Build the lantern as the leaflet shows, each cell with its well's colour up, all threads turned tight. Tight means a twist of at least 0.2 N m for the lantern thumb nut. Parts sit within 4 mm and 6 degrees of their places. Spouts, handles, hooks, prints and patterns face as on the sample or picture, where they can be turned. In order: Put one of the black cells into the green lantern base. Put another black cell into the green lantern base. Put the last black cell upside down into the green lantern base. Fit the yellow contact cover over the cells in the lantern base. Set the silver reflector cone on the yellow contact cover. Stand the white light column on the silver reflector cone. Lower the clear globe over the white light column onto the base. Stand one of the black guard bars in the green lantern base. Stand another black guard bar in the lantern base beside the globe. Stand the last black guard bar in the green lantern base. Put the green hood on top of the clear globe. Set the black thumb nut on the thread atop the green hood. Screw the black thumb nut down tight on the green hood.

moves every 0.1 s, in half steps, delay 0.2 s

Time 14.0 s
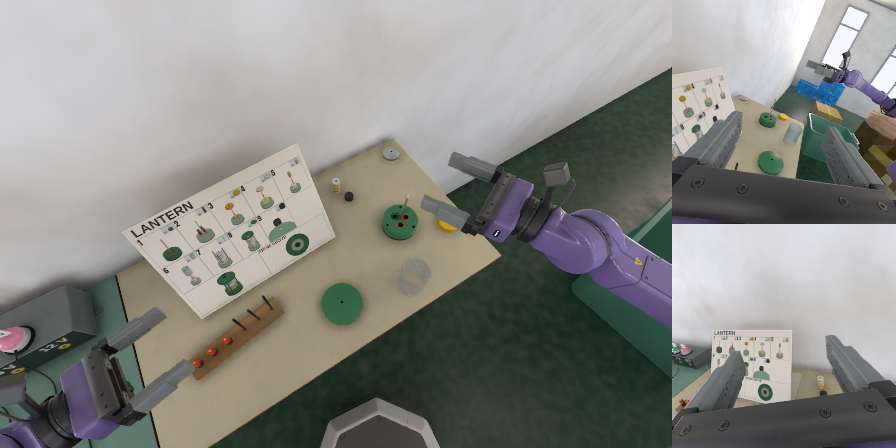C562 R543607326418507557557499582094e651616241 L441617265574508567567481428094e401613144

hold
R500494500 L500494500
R500482500e500482500 L500482500e500482500
R500464500e500464500 L500464500e500464500
R500446500e500448500 L500446500e500448500
R499434498e501442502 L500434500e500442500
R499432498e499442502 L500432500e500442500
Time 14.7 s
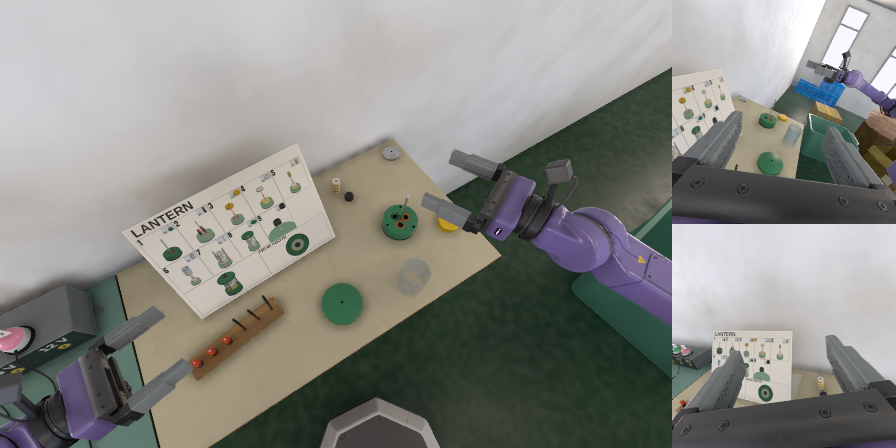C562 R543604326418507557557499582094e651614241 L441614265574508567567481428094e401611144

R500438500e500444500 L500438500e500442500
R500444500e500444500 L500444500e500444500
R500444500e500444500 L500444500e500444500
R500444500e500444500 L500444500e500444500
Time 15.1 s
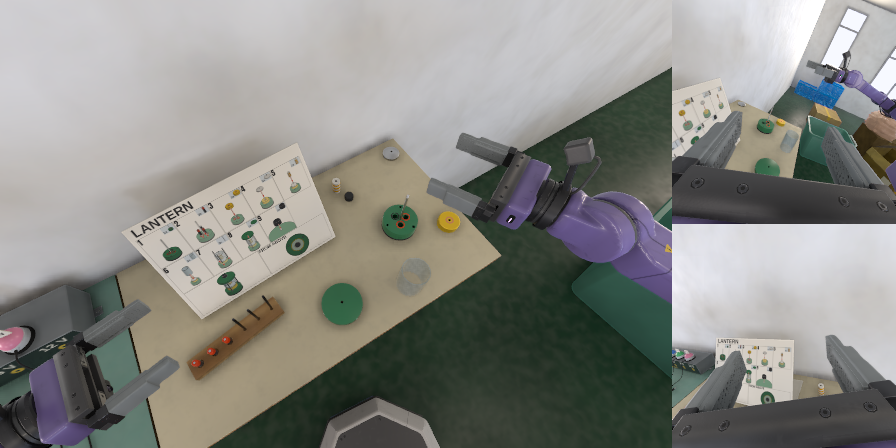C562 R543594326418507557557498582094e651605241 L441604265574508567567481428094e401602144

R500450500e499444498 L499450498e500446500
R500466500e501452498 L499466498e500454500
hold
L500494500
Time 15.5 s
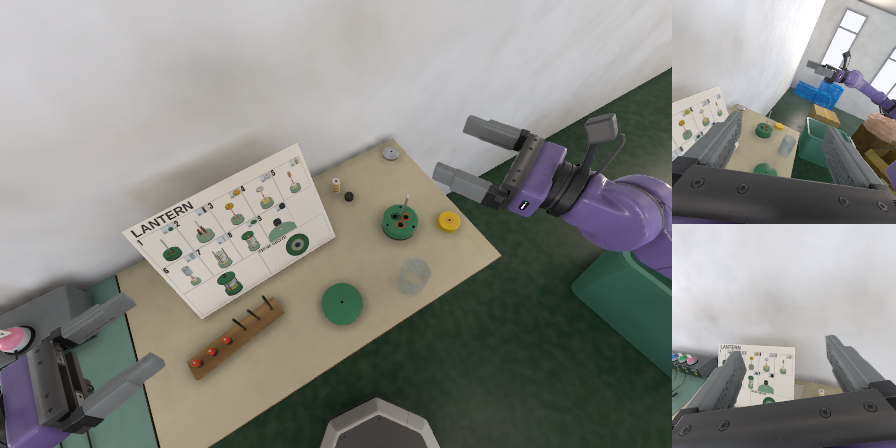C562 R543585326418507557557498582094e651597241 L441596265574508567567481428094e401593144

hold
R500498500
hold
hold
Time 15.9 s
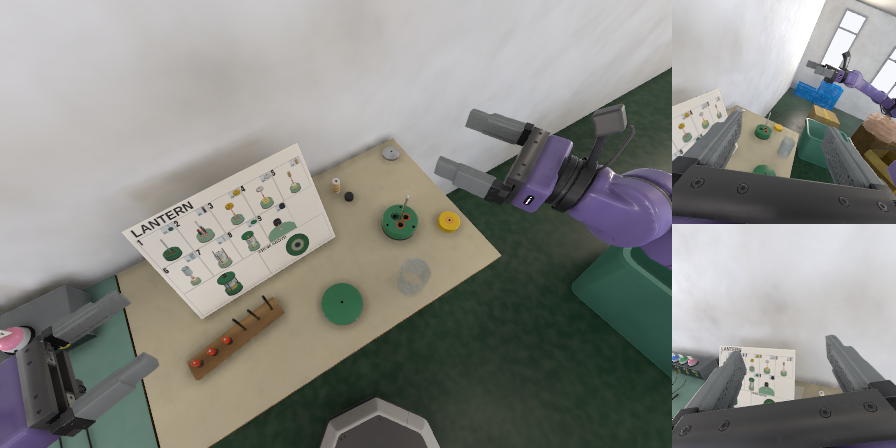C562 R543584326418507557557499582094e651593241 L441594265574508567567481428094e401590144

hold
L499498504502498499500
L497498511503494497500
L492500523505486497500
L485504537507478496500
L476510550507468496500e494502510
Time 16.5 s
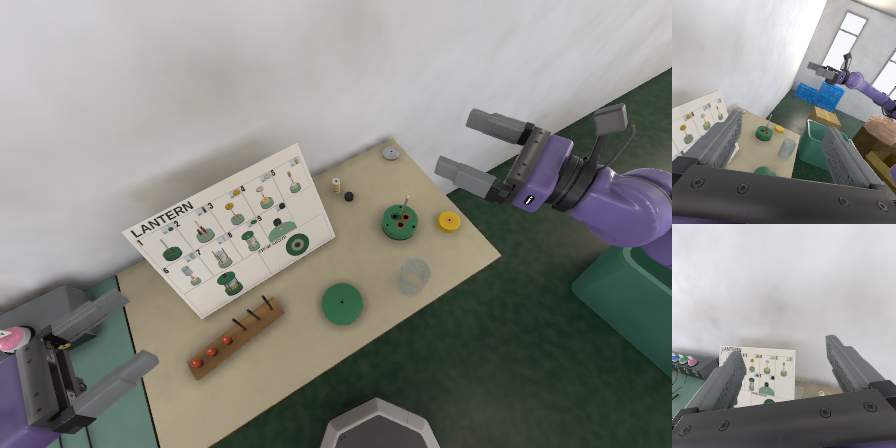C562 R543583326418507557557499582094e651593241 L441593266573507568568482429094e401590144

L467522561505460497500e495502514
L457538565501450498500e495506514
L447560566496444501500e494504518
L442584561488440507500e493506520
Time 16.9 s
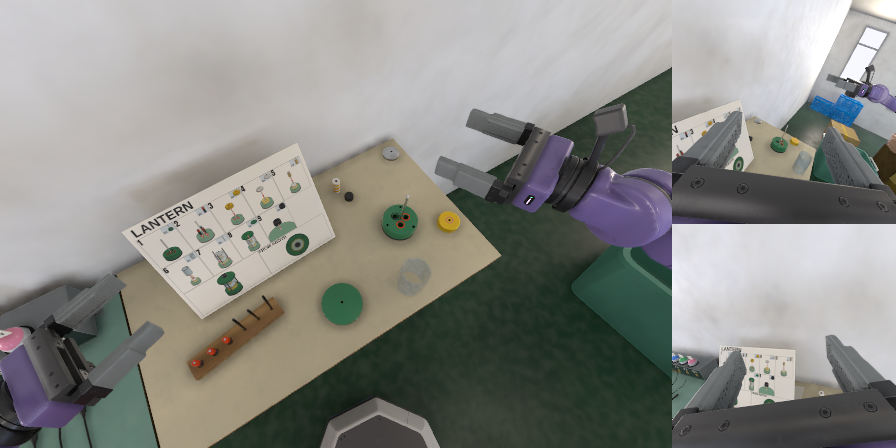C562 R543583326418507557557499582094e651593241 L437595274560503580579482441094e401589146

L439612551476440513500
L443636534465442518500
Re500498500 L448656516454446521500e494520522
L459668492446454523500e494522524
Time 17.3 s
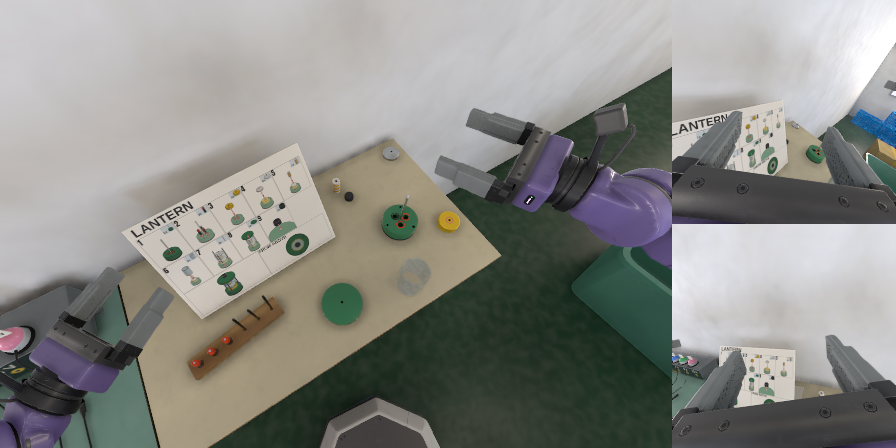C562 R543583326418507557557498582094e651593241 L429608283533510594593483469094e400590149

Re500498500 L474674472438462523500e496524522
Re500496500 L487670452435472521500e496524518
Re501496502 L500654440436482517500e498522517
L508632436442488514500e500520515
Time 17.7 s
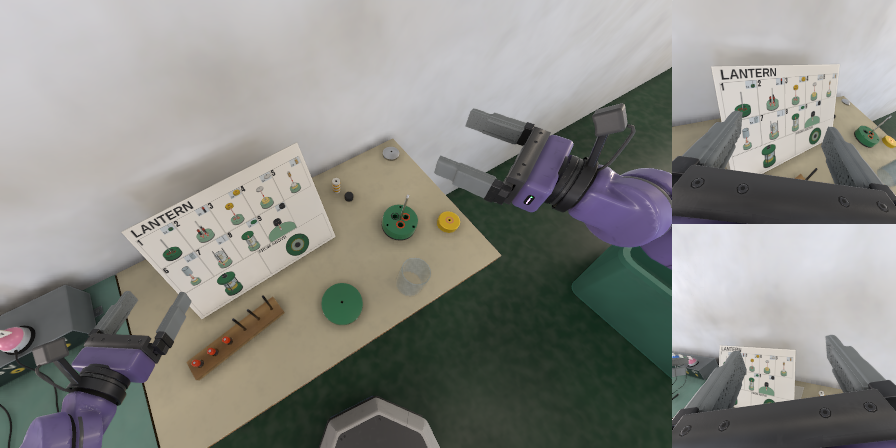C562 R543583326418507557557498582094e651593241 L422634283507539592599490497094e399593152

L511606439449494510500e501516510
Re501502502 L511578449460498506500e502512508
L508550467474500503500e500508506
L506528482486500502500e501508502
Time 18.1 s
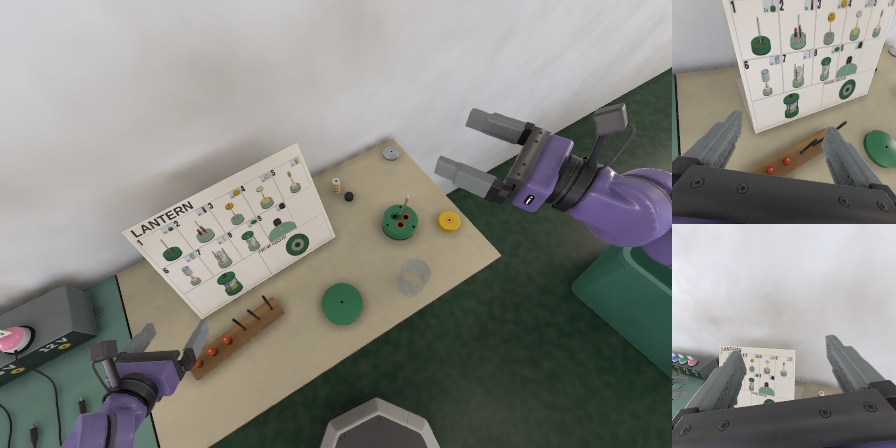C562 R543583326418507557557499582094e651592241 L423654273497565576600498506094e399596154

Le499502502
hold
hold
L500498500
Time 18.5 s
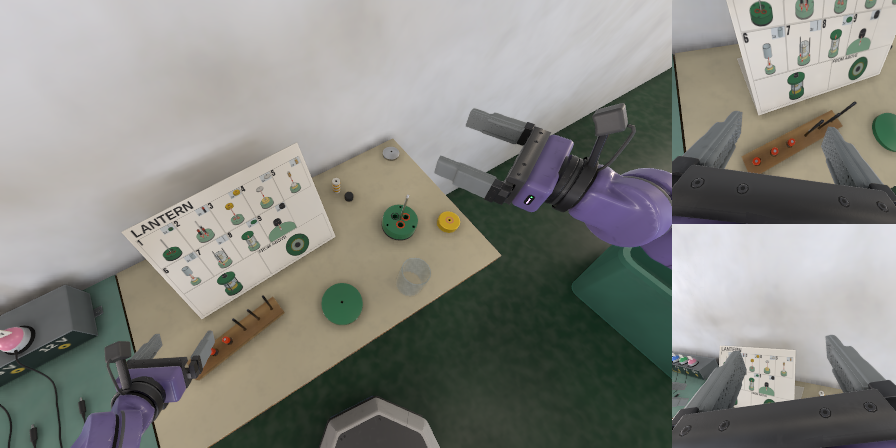C562 R543583326418507557557499582094e651592241 L424659270496571570600500506094e399597155

hold
R498504499499500498500 L498500499498500501500
R487526489496498493500 L492500494489496499500
R472552479491498484500 L482502486481492497500
R451586465485496475500 L469500477468488496500
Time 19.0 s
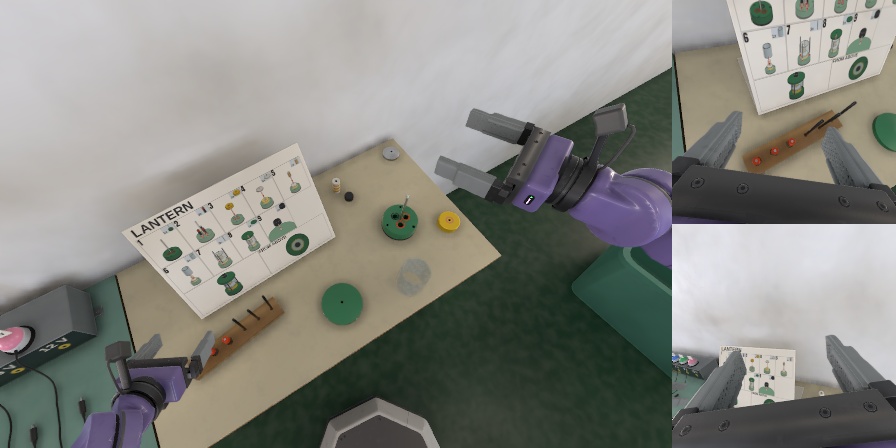C562 R543583326418507557557498582094e651593241 L424659270496571570600500506094e399597155

R439608458481496468460 L452502467459486494500
R431624452478494464460 L433500458453484494500
R428628449478494463460 L420500449450484493500
R423626446478494463471 L423500450457486493500
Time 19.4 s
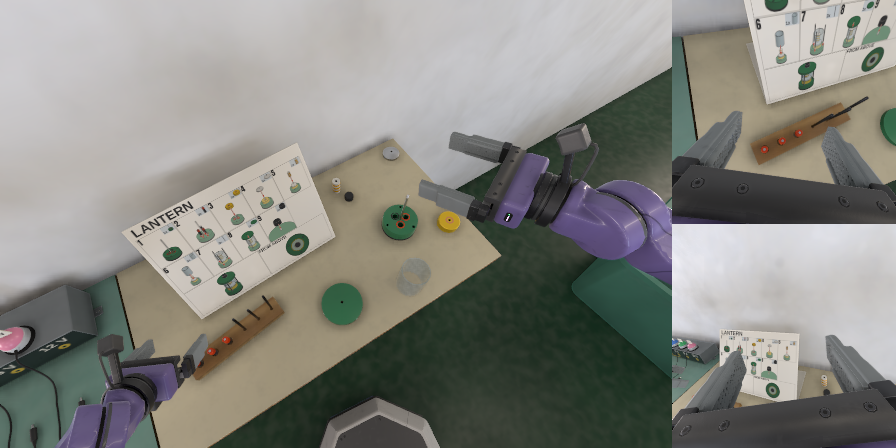C562 R537594322419520555555498583085e650593244 L420659267494580559599500511094e399596157

R417620444479494462500 L437498457465490495500
R410612443480494464500 L460498473
R404606443483494467500
R398598444483496469500 L491500496
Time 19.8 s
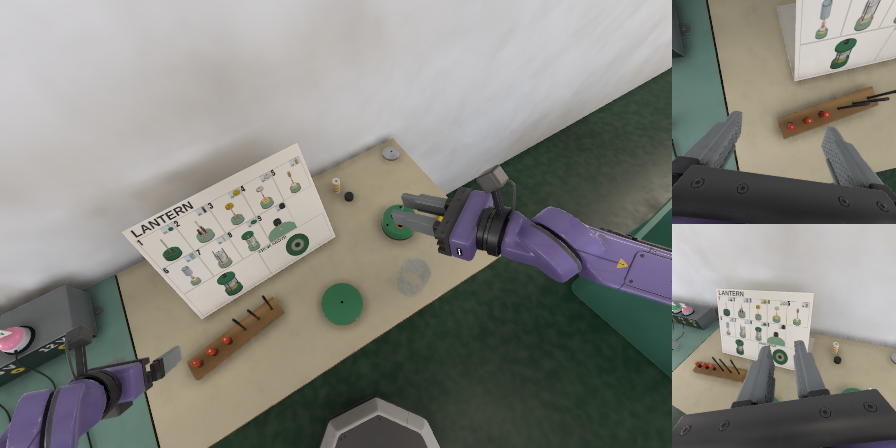C562 R525614314423542548552497585026e645594254 L408659260493592538598500519094e399594157

R394590444485496473500
R387580443485496475500
R383574442487496476500
R379568443488496478500e356516572
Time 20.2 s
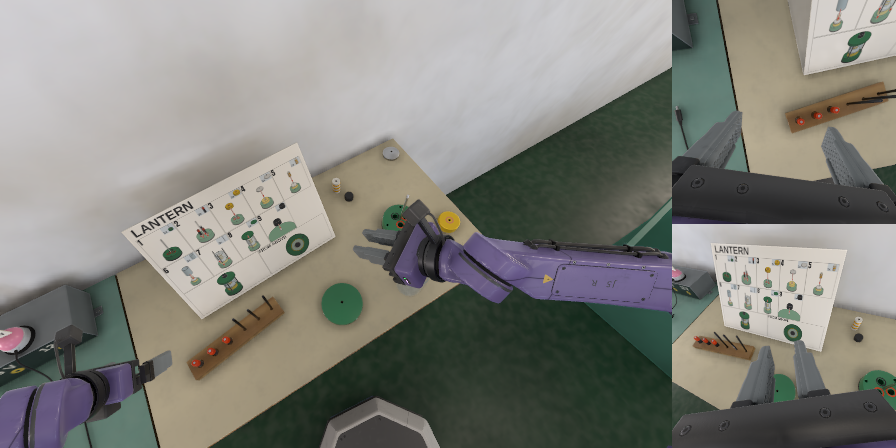C562 R510630306430559541549497587026e631596269 L405659258493594534598500520094e399593157

R377564444489496480500e350518559
R377562444489496480500e346516545
R375562444489496480500e343516532
R375560444489498480500
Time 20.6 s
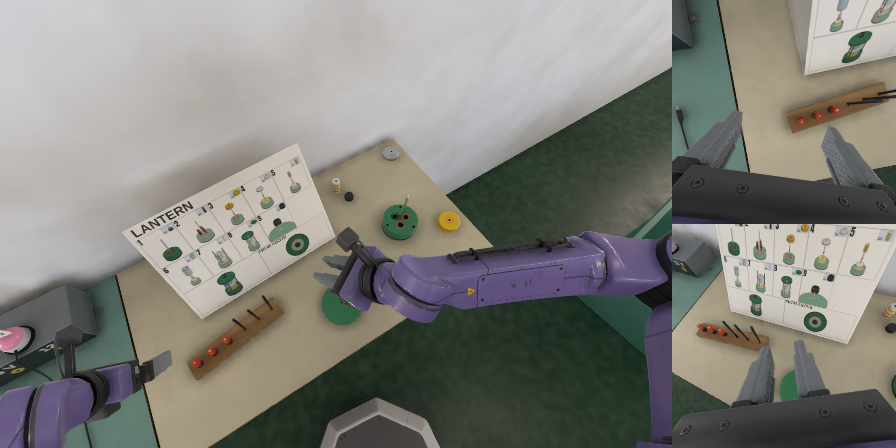C562 R491641297437569535547498588026e609598282 L405659258493594534598500520094e399593157

R375560444489498482500
R377560444489498482500
R377560444491496482500
R377560444489496482500
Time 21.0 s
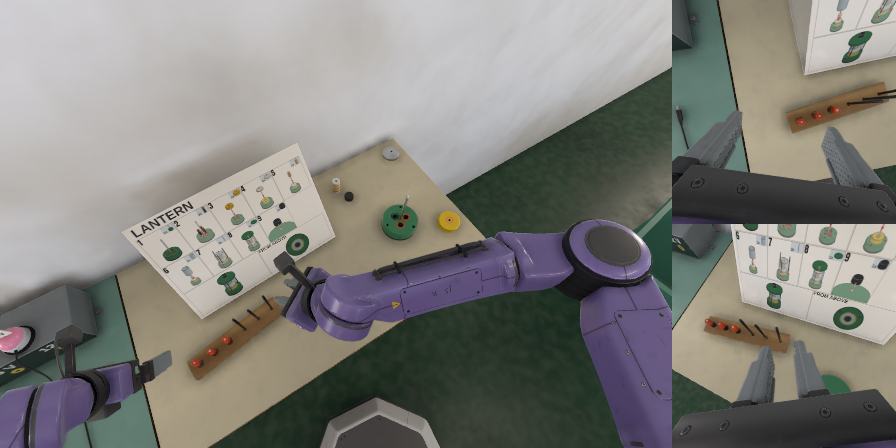C562 R471651289445578530545498589026e584600286 L405659258493594534598500520094e399593158

R377560444489496482500
R378562446489496482500
R383568449490496484500
R404588457492498486500
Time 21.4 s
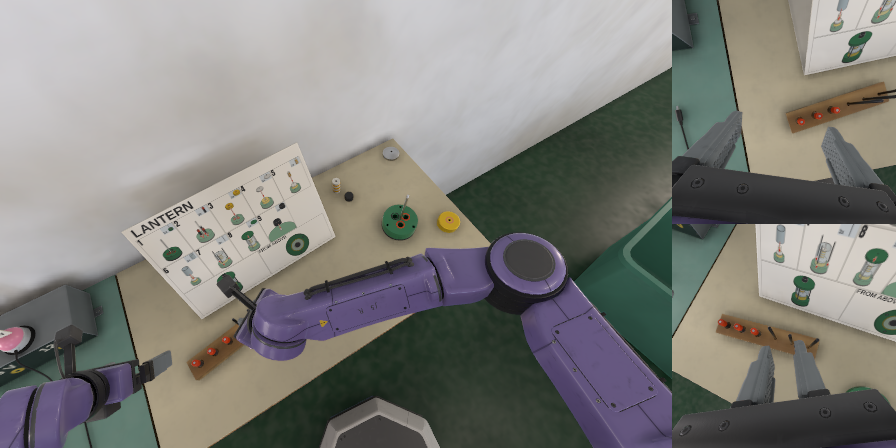C562 R452661281453585524544499590026e560603282 L405659258493594534598500520094e399593158

R430602469494498491500
R460602482
R481586493
R496554499
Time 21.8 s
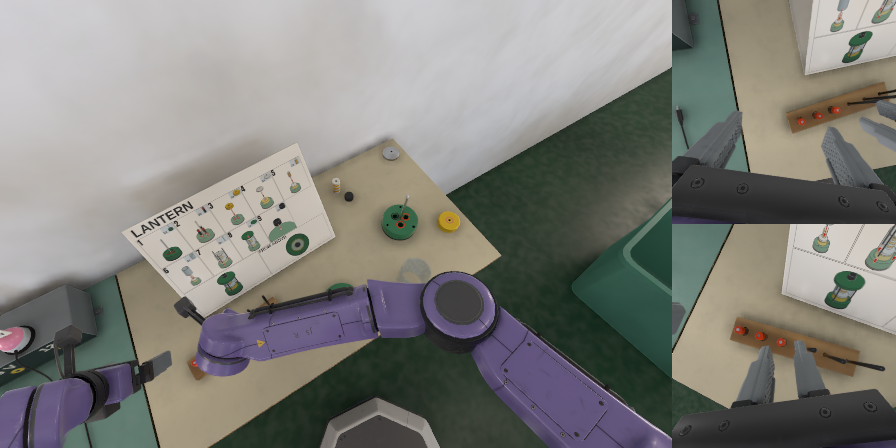C562 R435673273460590519542500591026e540608269 L405659258493594534598500520094e399593157

R501528502
R501510502500500500500
hold
hold
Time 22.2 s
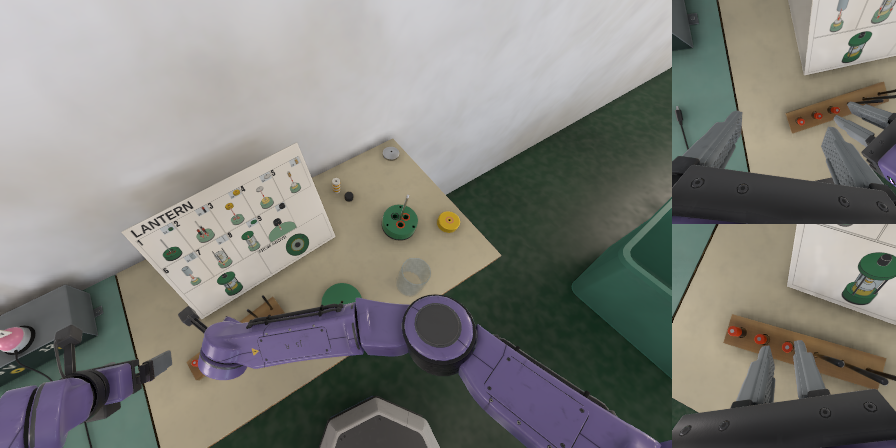C562 R433684272460590518542500591026e536614265 L405659258493594534598500520094e399593157

hold
R503516503
R503534505
R503546505
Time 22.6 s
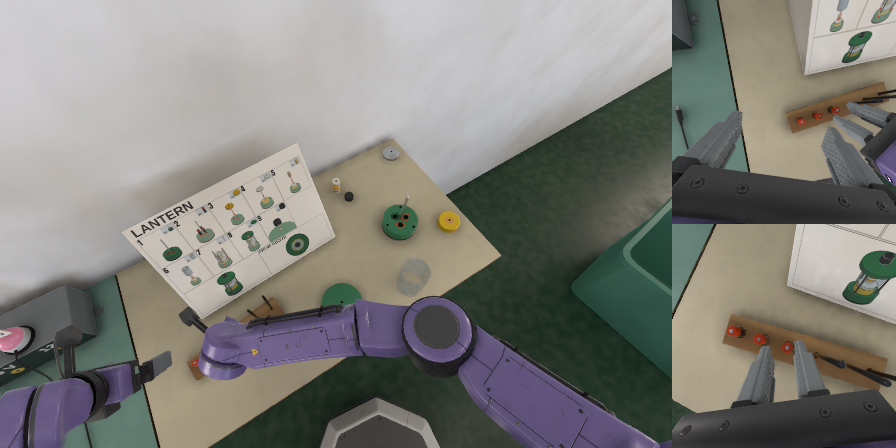C562 R433685272461590518542500591026e536614264 L405659258493594534598500520094e399593157

R503546503
R502534501
hold
hold
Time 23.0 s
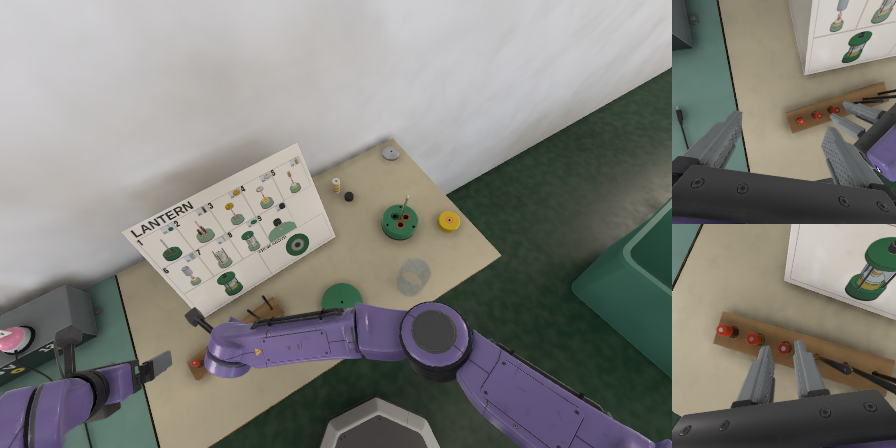C562 R433690273461590518542500591026e536617263 L405659258493594534598500520094e399593157

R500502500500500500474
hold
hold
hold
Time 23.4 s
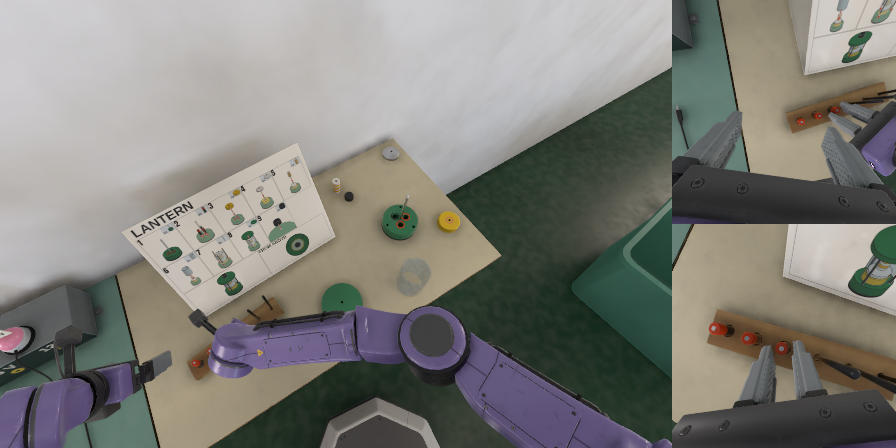C562 R434693273461590518542500591013e535619262 L405659258493594534598500520094e399593157

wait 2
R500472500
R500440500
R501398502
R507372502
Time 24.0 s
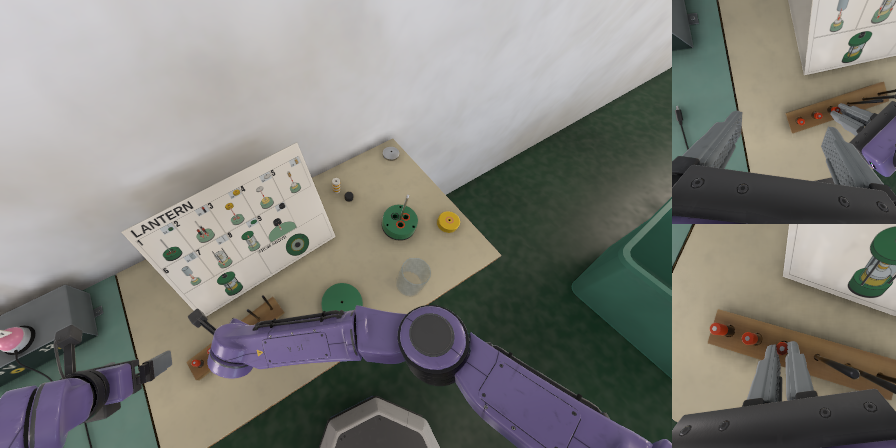C562 R433691273461590518542500591012e535618262 L405659258493594534598500520094e399593157

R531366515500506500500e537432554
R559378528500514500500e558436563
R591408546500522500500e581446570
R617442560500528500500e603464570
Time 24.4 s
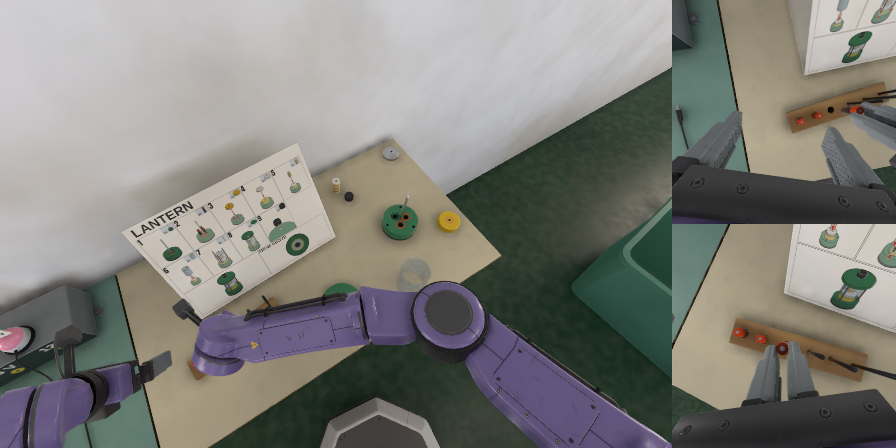C562 R435673274461590519543500590013e538609268 L405659258493594534598500520094e399593157

R635474570499532498500e612476563
R641498572499534498500
R642510574499534498500
R642518574499534498500
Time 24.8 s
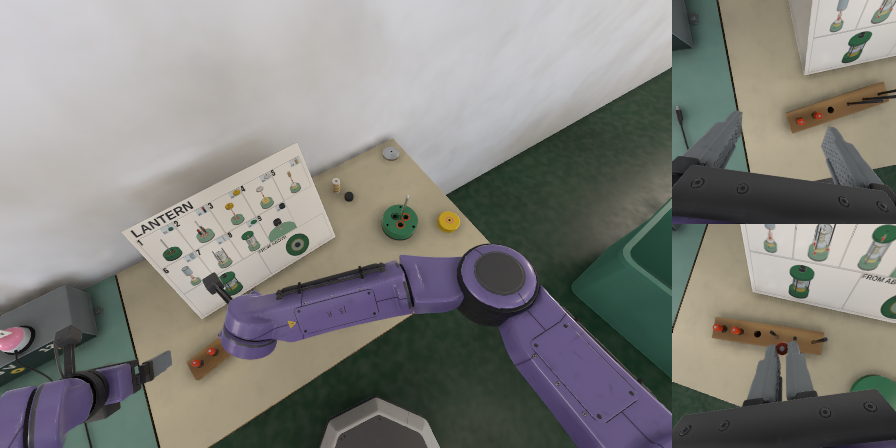C562 R453663283464590524556500583012e553602279 L405659258493594534598500520094e399593157

R642520574500536500500
R642522576500536500500
R643522578500534500500
R642522580499534498500
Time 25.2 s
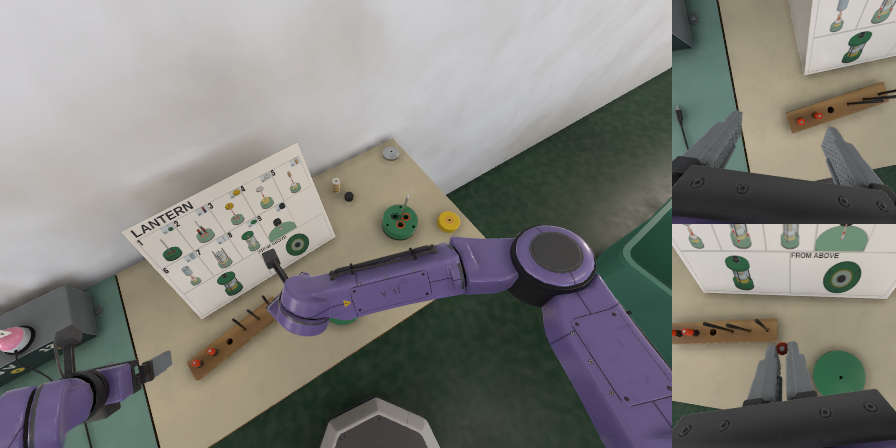C562 R474665294469590531570500572012e572601285 L405659258493594534598500520094e399593157

R640522581499534498500
R638522581499534498500
R636520584500534500500e607504482
R636520584500532500500e602504477
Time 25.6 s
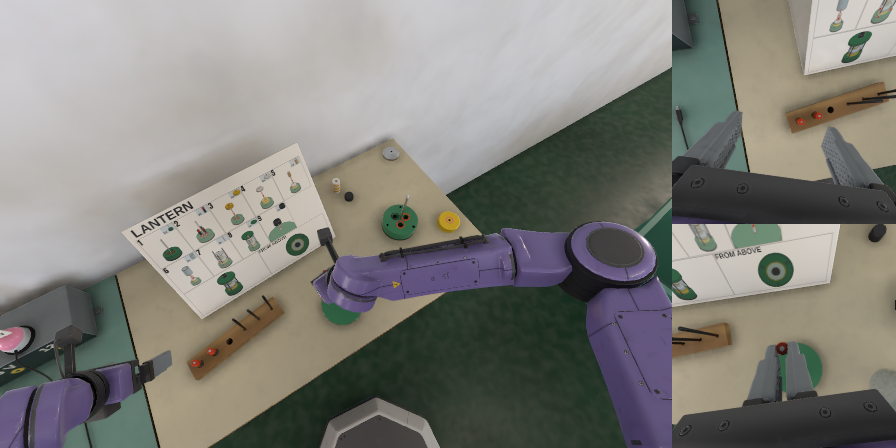C562 R496669306475590536582500558012e590601286 L405659258493594534598500520094e399593157

R635520586500532500500e592508473
R635518586499532498500
R633518587499532498500
R631520587500532500500
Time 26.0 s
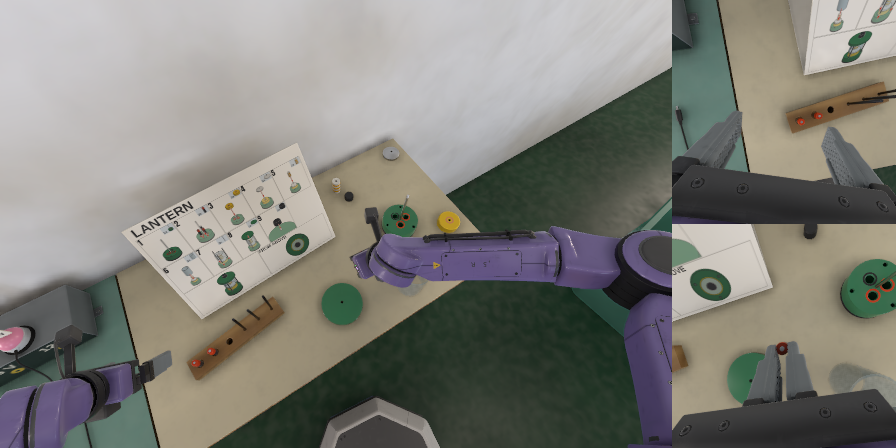C562 R518672319481590539591500542012e606601283 L405659258493594534598500520094e399594157

R620528592500530500500
R602538597502526499500
R570544591
R539544577
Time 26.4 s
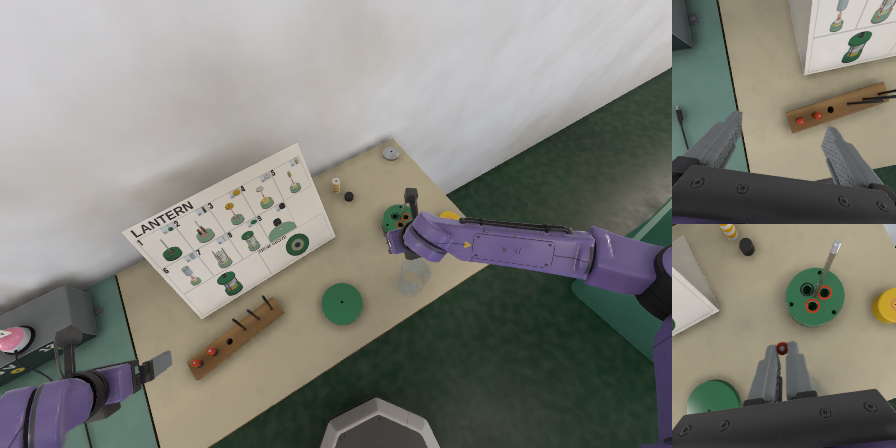C562 R538675333488590541596500527012e617602278 L405659258493594534598500520094e399593157

R515532550
hold
R500506508500500500500
R500500500
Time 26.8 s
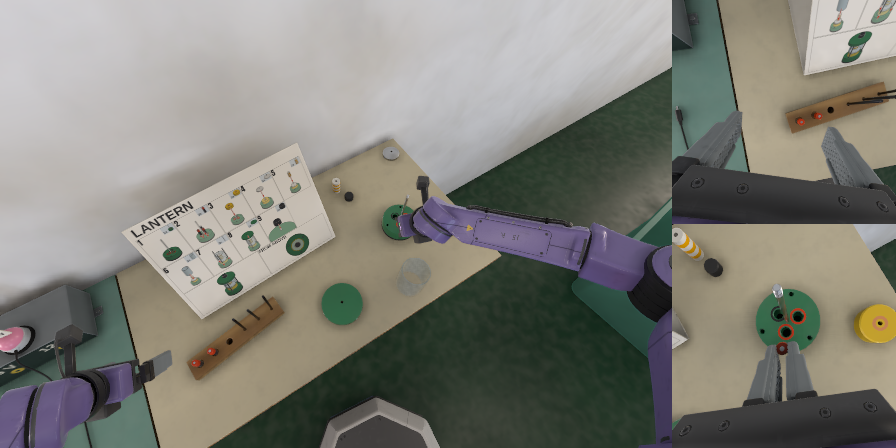C562 R544682344491590543598500521012e616604278 L405659258493594534598500520094e399593157

hold
hold
R498502515
R499506527
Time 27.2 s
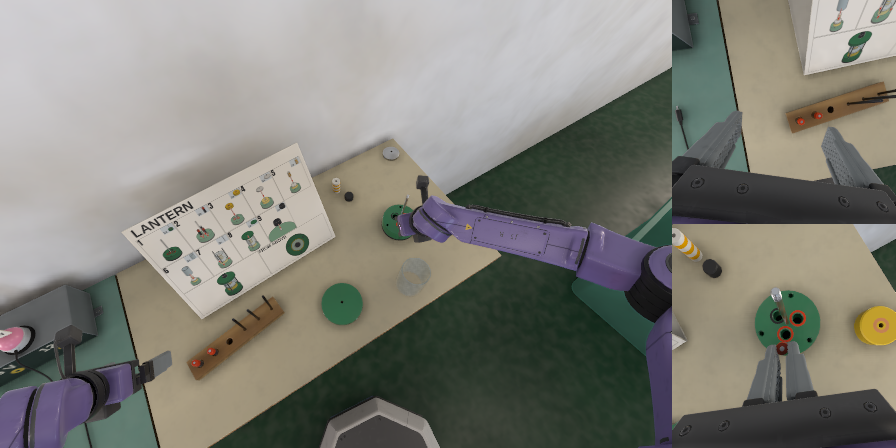C562 R545682345491590542598500521012e616604278 L405659258493594534598500520094e399593157

R498514530
R498522523
R500532515
R500538506
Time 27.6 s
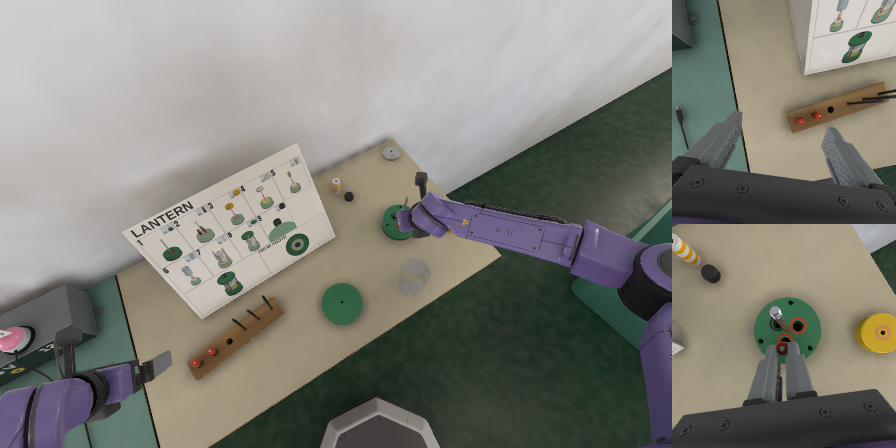C562 R544683348491590542598500521012e614605279 L405659258493594534598500520094e399593157

R500544500
R500544500
R500532500
hold
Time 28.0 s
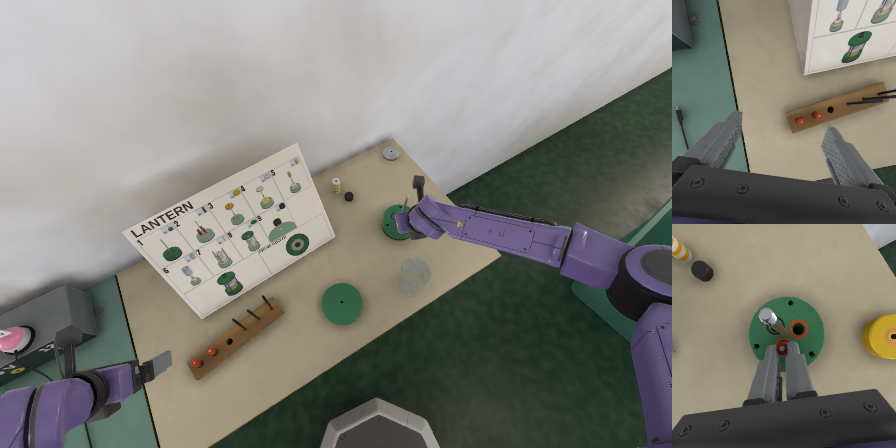C562 R544689349491590542598500521012e612607280 L405659258493594534598500520094e399593157

hold
hold
R500502500500500500510
R500502500498500501507
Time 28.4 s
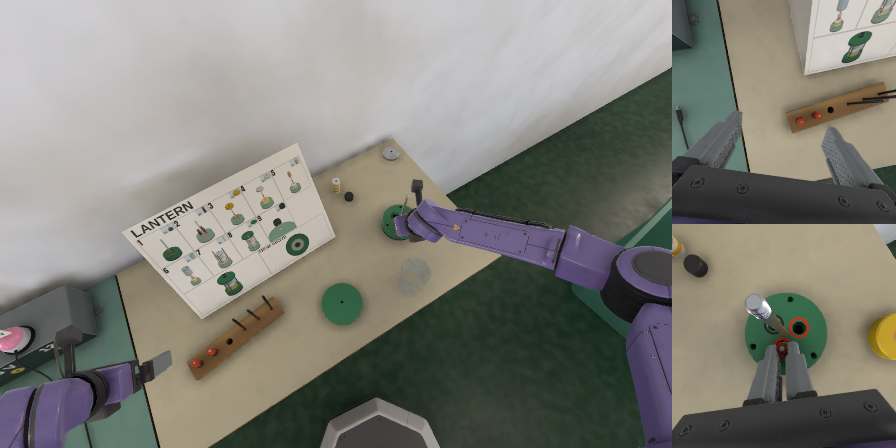C562 R544692349491590543598500521012e610609280 L405659258493594534598500520094e399593157

hold
hold
R500494500 L502502499
R500476494 L511518501
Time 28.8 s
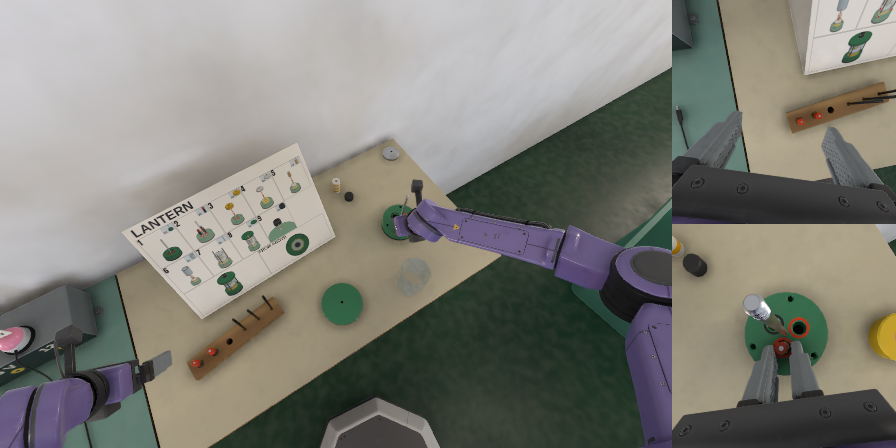C562 R544693349491590542598500521019e610609280 L405659258493594534598500520094e399593157

R500456484e521486494 L524538506
R499440457 L540564510500498500500e499516527
R496434433 L551584513500498500460e498522540
R499440428 L555598512499498498460e499528544
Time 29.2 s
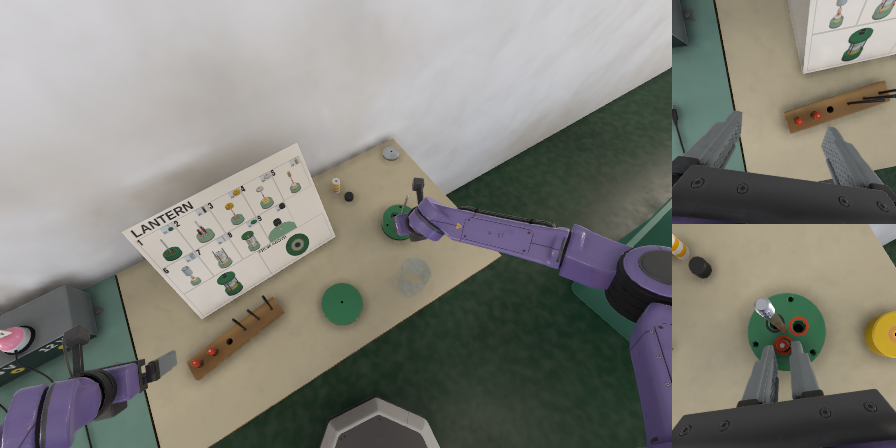C562 R544689348491590542598500521019e612608280 L407662259493594534598500520094e399594158

R499452436 L549602512499500498460e500528548
R499472457 L533592508499500498465e502528537
L518574504500500500500
R500496492500500500500 L506546500
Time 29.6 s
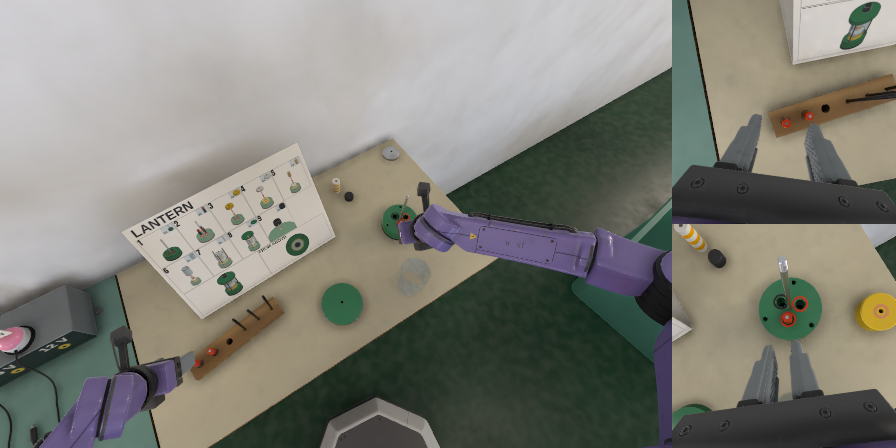C562 R544680338491590542598500521019e618604277 L415677261493594533598500521037e398597165

hold
hold
hold
hold
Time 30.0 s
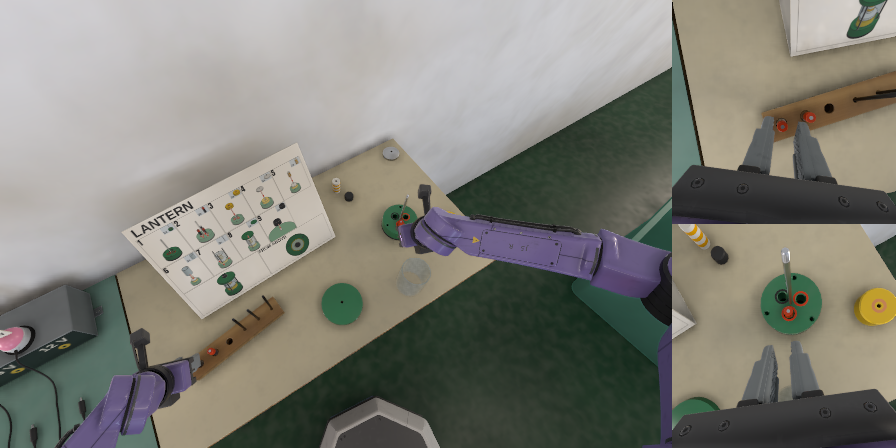C562 R544679336491590542598500521019e620603276 L416685261493594533598500521026e399600168

hold
L500518500
L500534500
L502548499
L502548499
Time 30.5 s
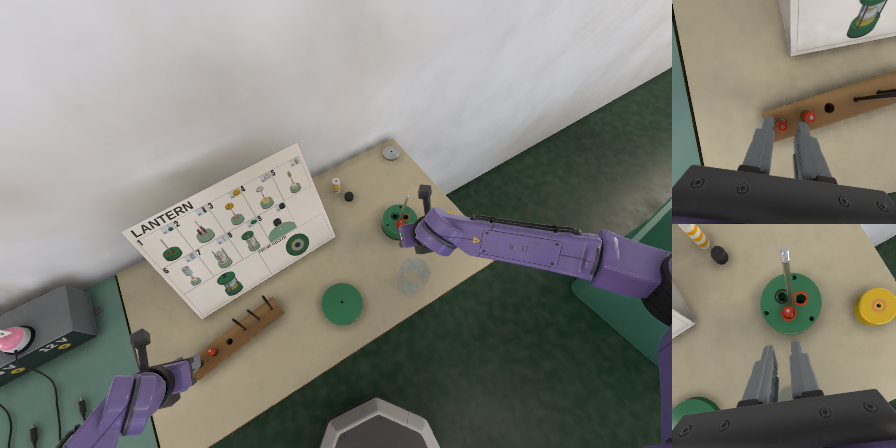C562 R544679336491590542598500521019e620603276 L416685261493594533598500521026e399600168

L499536498
L500520500
hold
L500502500500500500474
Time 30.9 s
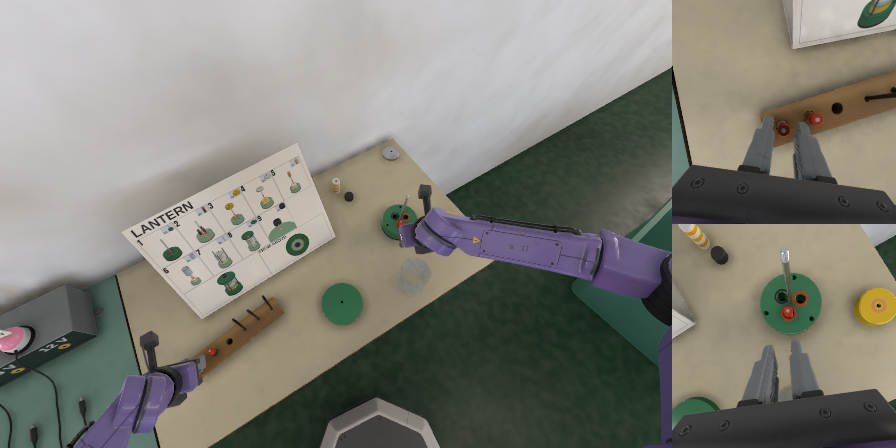C562 R544679336491590542598500521019e620603276 L417692261493594533598500521026e399603171

hold
hold
hold
hold
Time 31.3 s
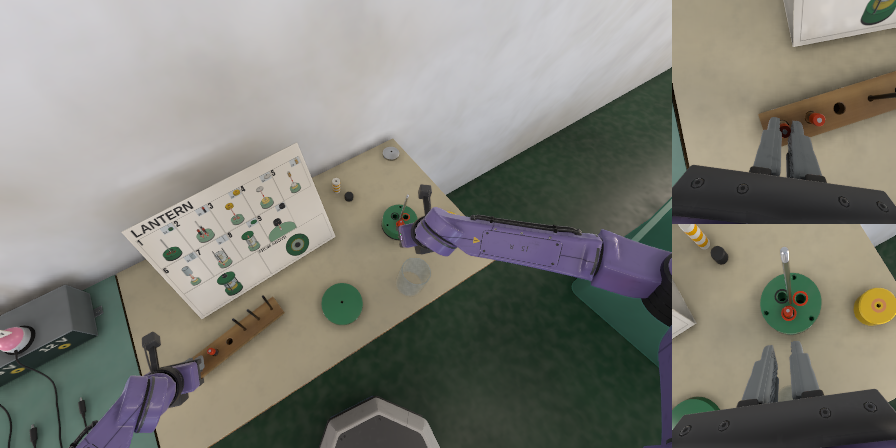C562 R544679336491590542598500521019e620603276 L417693261493594533598500521013e399603171

hold
L500474500
L502444499
L509406504
L520382507
L533370514500498500500
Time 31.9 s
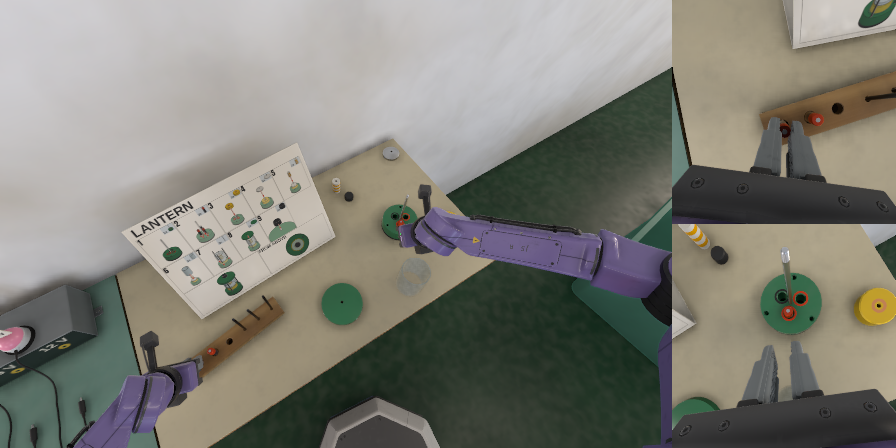C562 R544679336491590542598500521019e620603276 L416690261493594533598500521013e399602170

L544366519
L552366523
L554366525500498500500e500470523
L552366523
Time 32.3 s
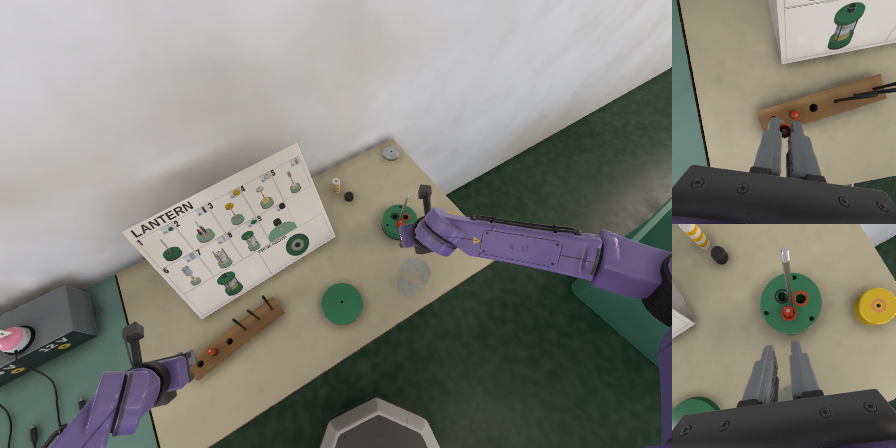C562 R544679336491590542598500521019e620603276 L420671262493594534598500521013e399596168

L549370520500498500500
L540388516
L532410512
L521444509
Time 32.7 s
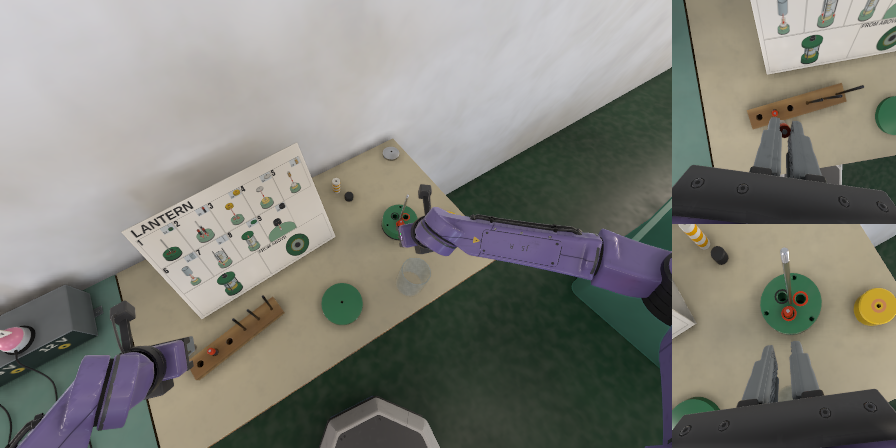C562 R544679336491590542598500521019e620603276 L429651266492594534597500522013e399591171

hold
hold
hold
hold
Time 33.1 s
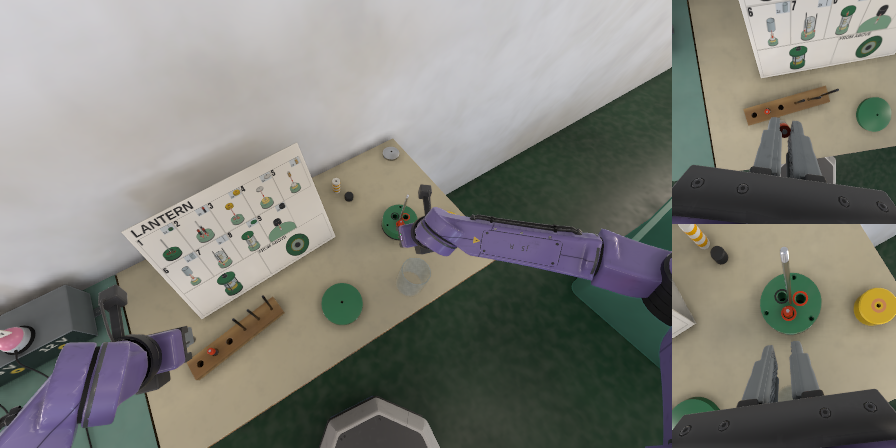C562 R544679336491590542598500521019e620603276 L433639268492594533597500523013e399587174

hold
R500500500 B500500495
B501500486
B501500474
R502500501 B502500463
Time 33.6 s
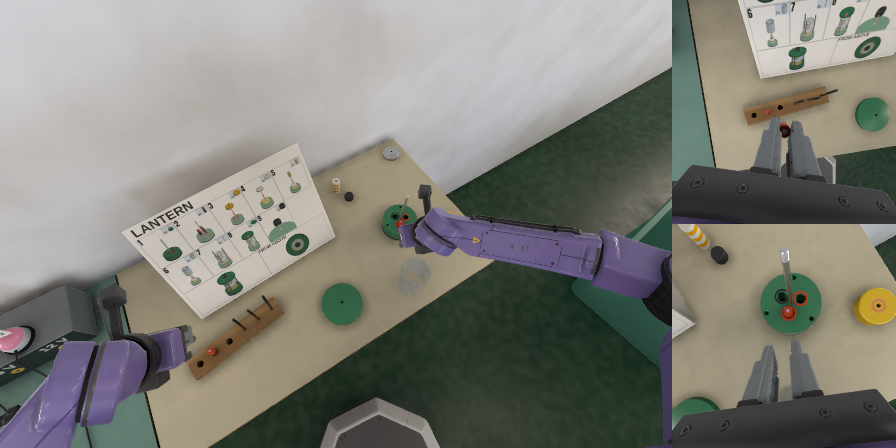C562 R544679336491590542598500521019e620603276 L433639268492594534597500522013e399587175

R504500501 B502500453
L502498501 B503500444
R504500499 L502500501 B503500437
B504500430
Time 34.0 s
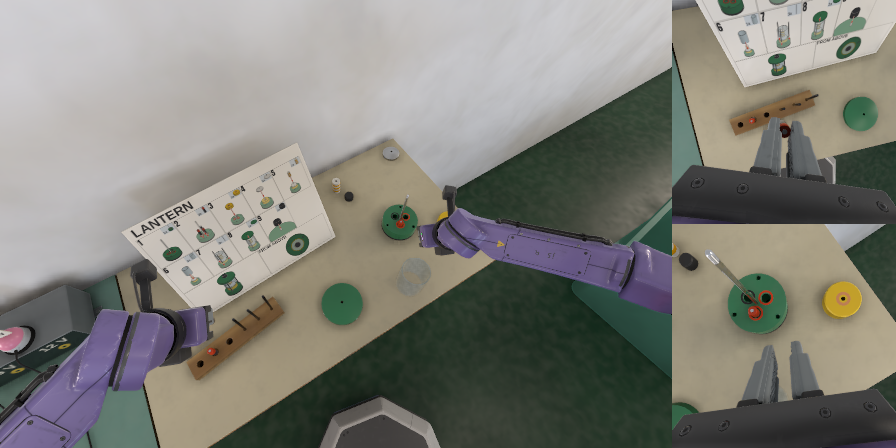C562 R559679335495590543599500512019e629603268 L442639278496594534599500513013e400587188

R502500499500502500500 L502500501 B504500424
B504500419
R502500499 B504500417
B505500415
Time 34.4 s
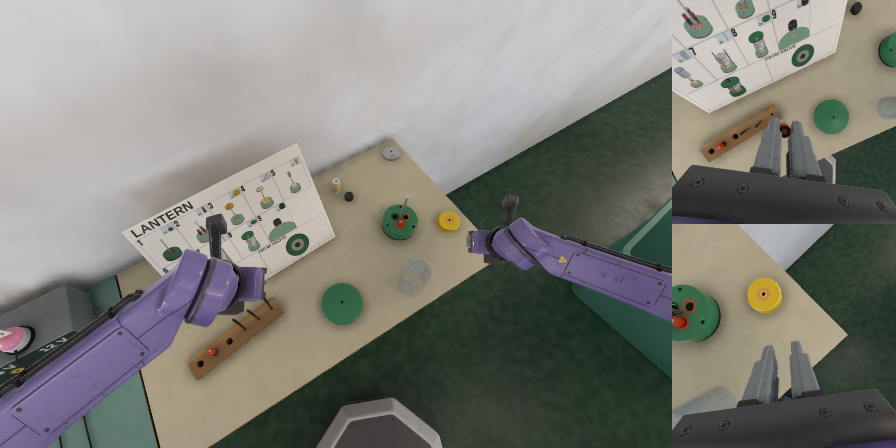C562 R590679328503590543600500492019e646603249 L464639295502594534600500494013e405587216

R501500498 B505500415
B505500415
B504500418
B504500422
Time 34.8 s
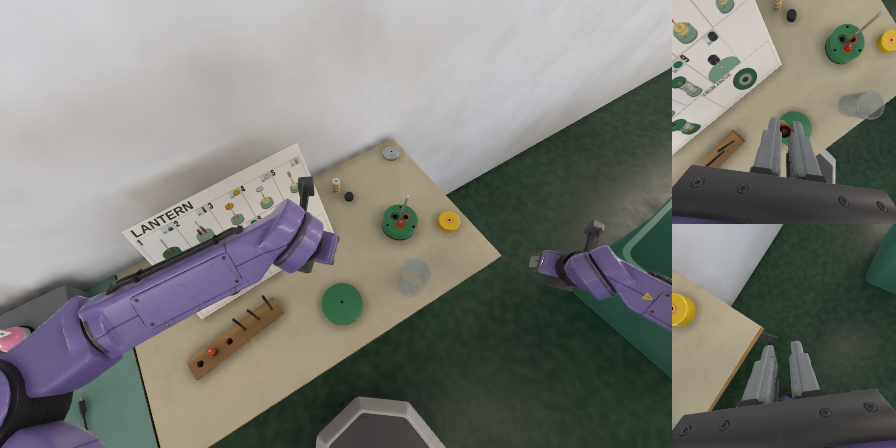C562 R625679312514590541595500468019e660603222 L495639311510594533595500470013e419587247

B504500428
R498498501 B504500435
B503500443
B502500452
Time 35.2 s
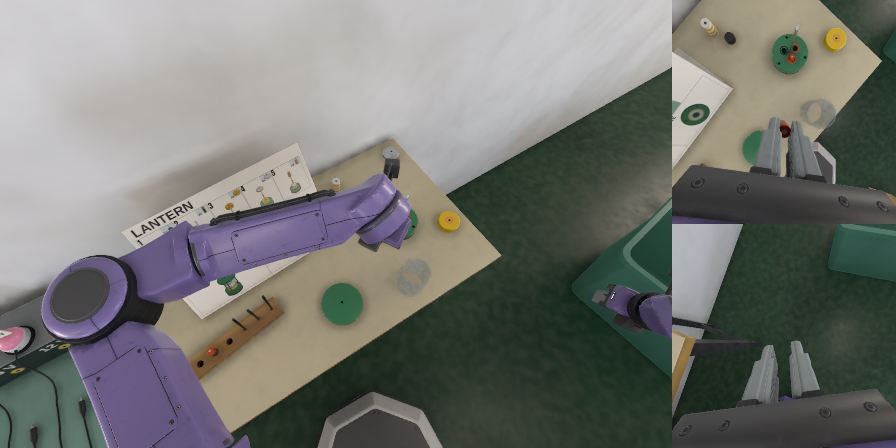C562 R654679290522590537585500448019e667603195 L526639317517594530586500450013e438587273

B502500462
R498498501 L496498499 B502500472
B501500483
R497500505500498500500 L494500502 B501500493
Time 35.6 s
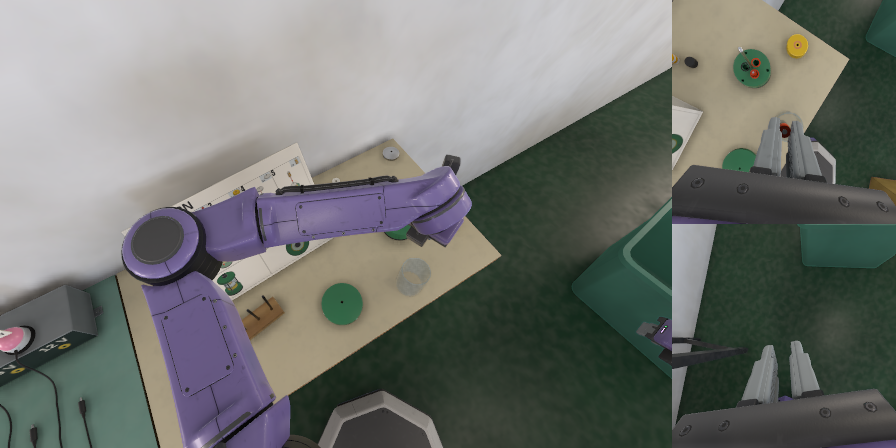C562 R669679273527590533577500436019e669603176 L547639318521594527578500438013e453587287

R497500503 B506500499
B517500501
L501502502 B529500500
B540500499
